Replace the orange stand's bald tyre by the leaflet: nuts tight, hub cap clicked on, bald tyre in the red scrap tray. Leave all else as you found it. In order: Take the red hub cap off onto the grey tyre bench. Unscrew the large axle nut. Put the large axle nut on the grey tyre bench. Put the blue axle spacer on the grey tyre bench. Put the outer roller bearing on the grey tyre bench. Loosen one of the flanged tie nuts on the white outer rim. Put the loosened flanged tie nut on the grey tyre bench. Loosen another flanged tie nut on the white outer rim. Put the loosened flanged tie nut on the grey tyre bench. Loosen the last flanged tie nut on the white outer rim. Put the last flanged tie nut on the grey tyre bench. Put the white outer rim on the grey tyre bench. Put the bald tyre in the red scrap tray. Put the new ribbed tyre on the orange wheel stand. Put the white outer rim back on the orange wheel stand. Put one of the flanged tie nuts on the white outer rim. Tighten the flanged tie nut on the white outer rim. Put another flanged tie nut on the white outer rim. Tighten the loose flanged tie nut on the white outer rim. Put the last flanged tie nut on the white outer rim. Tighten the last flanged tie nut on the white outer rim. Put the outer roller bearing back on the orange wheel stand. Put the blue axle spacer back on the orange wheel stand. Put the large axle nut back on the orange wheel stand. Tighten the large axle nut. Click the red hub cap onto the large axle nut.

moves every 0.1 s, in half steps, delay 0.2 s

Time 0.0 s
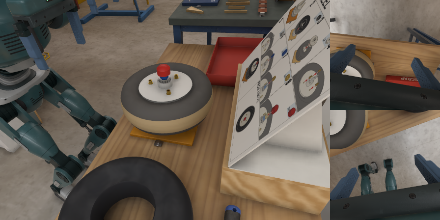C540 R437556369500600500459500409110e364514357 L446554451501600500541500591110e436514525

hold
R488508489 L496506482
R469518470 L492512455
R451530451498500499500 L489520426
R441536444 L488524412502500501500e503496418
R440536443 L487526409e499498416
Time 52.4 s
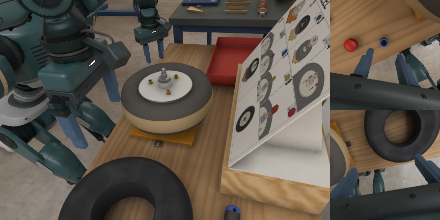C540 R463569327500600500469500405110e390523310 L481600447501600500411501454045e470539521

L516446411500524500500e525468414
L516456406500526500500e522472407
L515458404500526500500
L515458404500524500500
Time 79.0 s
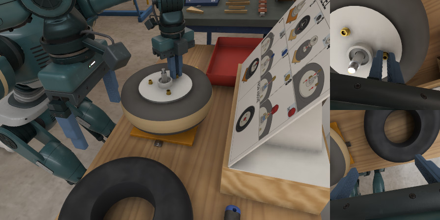C540 R463569326500600500469500405110e390523310 L499594400500600500585500553010e482546473

hold
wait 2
L500500500500478500500
L500500500500452500500
L500500500500424500500
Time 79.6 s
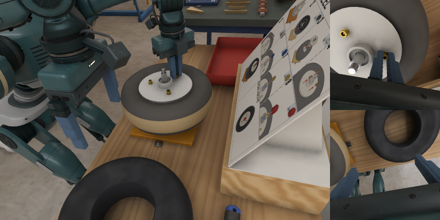C540 R463569326500600500469500405110e390523310 L499594400500600500585500553009e482546473

L500500500500402500500
L500500500502390501500
L500500500502386501500
L500500500500386500500
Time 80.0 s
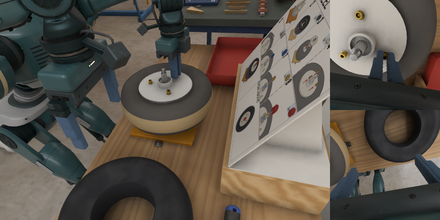C540 R463569326500600500469500405110e390523310 L499594400501600500532500595009e481545473

L500500500500388500500
L500500500500388500500e496482500
L500500500500386500500
L500500500500386500500
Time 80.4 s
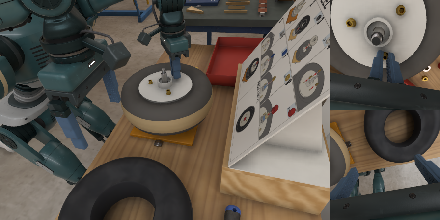C540 R463569326500600500469500405110e390523310 L499594400500600500462500593009e481543473

L500500500500388500500
L500500500500386500500
L500500500500386500500
L500500500500388500500
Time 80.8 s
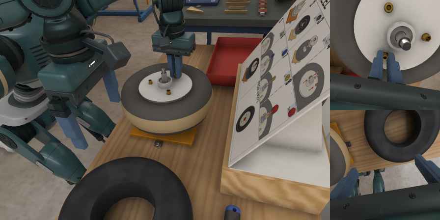C540 R463569326500600500469500405110e390523310 L499594400500600500407500536009e480540473

L500500500500386500500
L500500500500386500500e492478498
L500500500500386500500
L499500502500388500500
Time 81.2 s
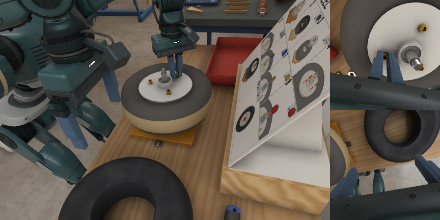C540 R463569326500600500469500405110e390523310 L499594400501600500415500448009e479536473

L499500502500388500500
L500500500500388500500
L500500500500388500500
L500500500500386500500
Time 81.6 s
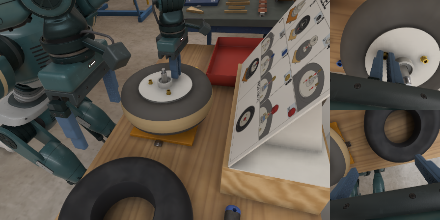C540 R463569326500600500469500405110e390523310 L499594400501600500479500402009e477533472

L500500500500386500500e488476493
L500500500499388502500
L500500500500394500510
L500500500500432500509
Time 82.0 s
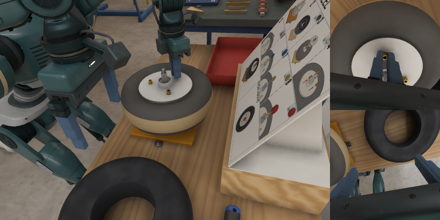C540 R463569326500600500469500405110e390523310 L499594400501600500556499417009e475529471

L500500500500478500500
L500498500500520500500
L500500500500548500500
L500500500500578500500
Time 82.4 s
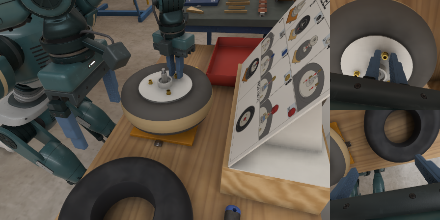C540 R463569326500600500469500405110e390523310 L499594400501600500574499433018e475527471

L502500501500602500500
L500500500500614500500
L500500500500616500500
L500500500500616500500
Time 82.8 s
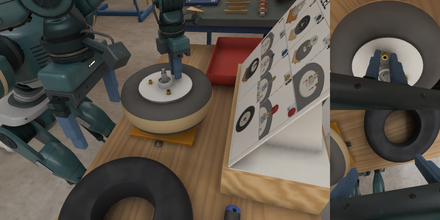C540 R463569326500600500469500405110e390523310 L499594400501600500527500404018e476530471

L500500500500616500500e505512503
L500500500500618500500
L500500500500618500500
L500500500500616500500
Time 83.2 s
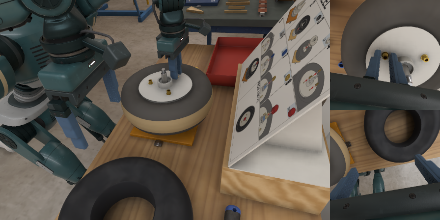C540 R463569326500600500469500405110e390523310 L499594400501600500438500421018e478535473

L500500500500616500500
L500500500500616500500
L500502500500616500500
L500500500500616500500e503508499
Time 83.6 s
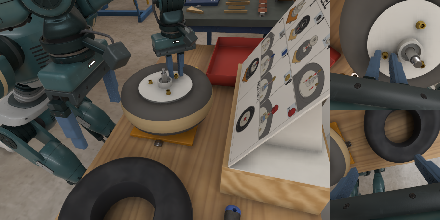C540 R463569326500600500469500405110e390523310 L499594400500600500402500483018e479538473

L500500500500616500500
L500500500500616500500
L500500500500616500500
L500500500500616500500
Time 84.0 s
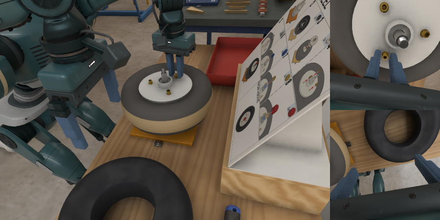C540 R463569326500600500469500405110e390523310 L499594400501600500421500561018e480540473

L500500500500616500500
L500500500500618500500
L500500500500616500500e502506501
L500500500500616500500
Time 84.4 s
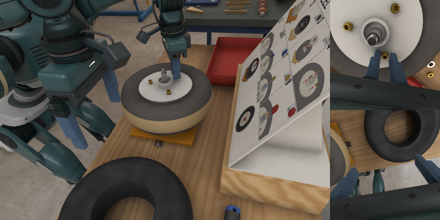C540 R463569326500600500469500405110e390523310 L499594400500600500493500600018e481544473

L498500499500616500500
L500500500500616500500
L500500500500610500482
L500500500500570500500
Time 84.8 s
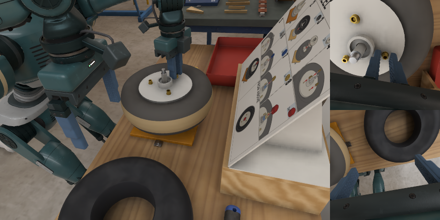C540 R463569326500600500469500405110e390523310 L499594400500600500576500565018e482546473

L500502500500528500500
hold
hold
hold
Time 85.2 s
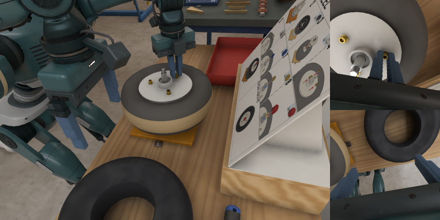C540 R463569326500600500469500405110e390523310 L499594400500600500593500538009e482547473

hold
L500502500500474500500
L500500500500444500500
L500500500500414500500e497488501
L500500500500394500500
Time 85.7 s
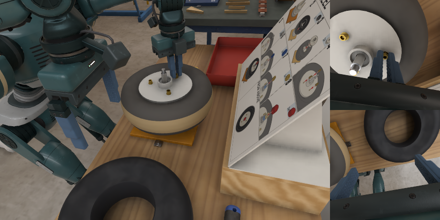C540 R463569326500600500469500405110e390523310 L499594400500600500587500549009e482547473

L500500500500386500500
L500500500500384500500
L500500500500384500500
L500500500500384500500
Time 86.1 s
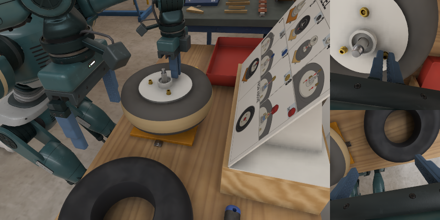C540 R463569326500600500469500405110e390523310 L499594400501600500521500598009e481544473

L500500500500382500500e496482500
L500500500500382500500
L500500500500384500500
L500498500500384500500
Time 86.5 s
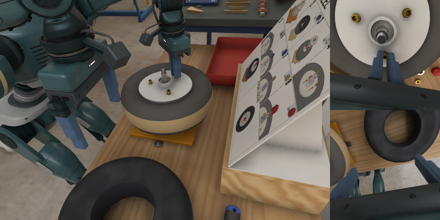C540 R463569326500600500469500405110e390523310 L499594400501600500450500587009e481542473

L500498500500384500500
L500498500500384500500
L500498500500384500500
L500498500500382500500e492478498
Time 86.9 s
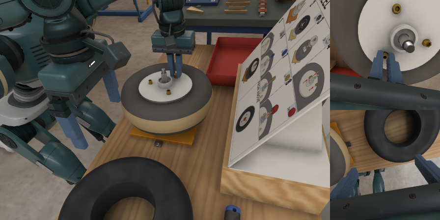C540 R463569326500600500469500405110e390523310 L499593400500600500402500521009e480540473

L500498500500384500500
L500498500500384500500
L500498500500384500500
L500498500500384500500
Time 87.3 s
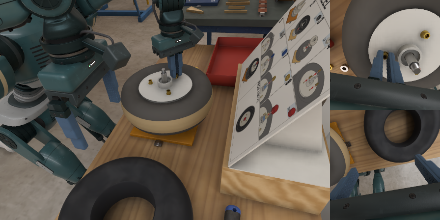C540 R463569326500600500469500405110e390523310 L499593400500600500419500442009e479536473

L500498500500384500500
L500496500501384498500
L500496500501384498500
L500496500500384500500e488474493
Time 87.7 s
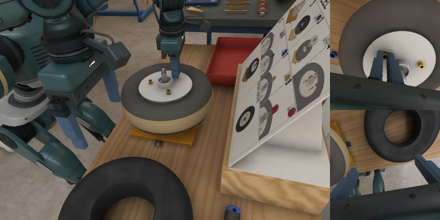C540 R463569326500600500469500405110e390523310 L499593400500600500489500401009e478533472

L500496500500384500500
L500496500500382500500
L500496500500384500500
L501496503500392500500
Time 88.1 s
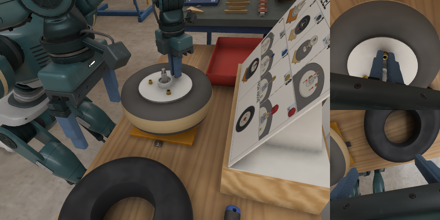C540 R463569326500600500469500405110e390523310 L499593400501600500566500425009e475529471

L500500500500430500500
L500500500500472500500
hold
hold
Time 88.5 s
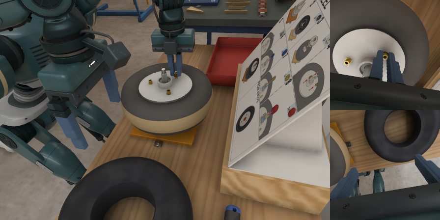C540 R463569326500600500469500405110e390523310 L499593400501600500598499478009e473525470

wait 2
L500484500500506500500
L499466502500514500500
L504452509500524500500
L508454520500532500500
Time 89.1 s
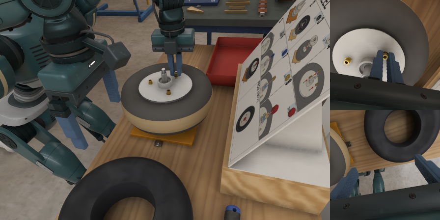C540 R463569326500600500469500405110e390523310 L499592400501600500597499477009e473524470

L517472536500536500500
L521494550500538500500
L522510557502540501500
L522516557502538501500
